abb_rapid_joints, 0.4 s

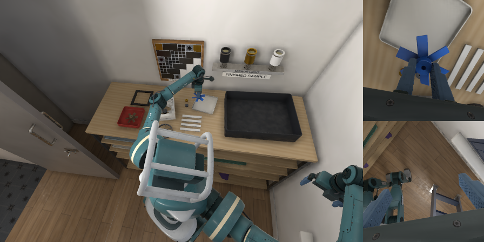R joints -2 116 18 99 118 -100 16, 362 -441 283, 0 0 -100, 0 -100 0, 110. L joints 80 39 -61 63 -108 105 146, 580 333 120, 0 1 -100, -81 -59 -1, 24. Torso joints 375. Base. Camera -67 -175 1055, 37 41 -84, 66 -75 -7
T_ROB_R: MoveAbsJ [-2.1,116.0,17.8,98.8,118.5,-99.8,15.9], vmax, fine, tool0;
T_ROB_R: g_MoveTo 110.0;
T_ROB_L: MoveAbsJ [79.6,39.2,-61.5,63.2,-108.0,105.4,145.7], vmax, fine, tool0;
T_ROB_L: g_MoveTo 24.1;
Set_torso [374.6];
Set_base [0.0,0.0,0.0];

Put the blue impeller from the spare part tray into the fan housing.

T_ROB_R: MoveAbsJ [-2.1,116.0,17.8,98.9,118.4,-99.8,16.0], vmax, fine, tool0;
T_ROB_L: MoveAbsJ [77.1,59.0,-60.8,84.1,-98.8,107.5,151.4], vmax, fine, tool0;
T_ROB_L: g_MoveTo 0.0;
Set_base [-0.1,0.2,0.0];
